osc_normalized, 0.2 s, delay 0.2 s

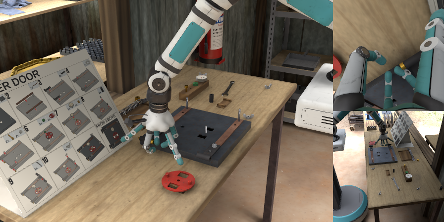R 585 241 31, 8 0 -100, -1 -100 0, 28, tips 0 -22 133, 112 -36 130, 12 19 133, -13 18 132, -110 -36 131. Base. Camera -25 1143 704, 48 -76 -44, -85 -52 -3

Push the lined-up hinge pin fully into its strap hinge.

[-0.010, -0.003, 0.031, 0.000, 0.000, 0.000, 0.63, 0.000, 0.000, 0.000, 0.000, 0.000, 0.000, -0.010, 0.006, -0.007, 0.000, 0.000, 0.000, 0.000, 0.000, 0.000, 0.000, 0.000, 0.000]
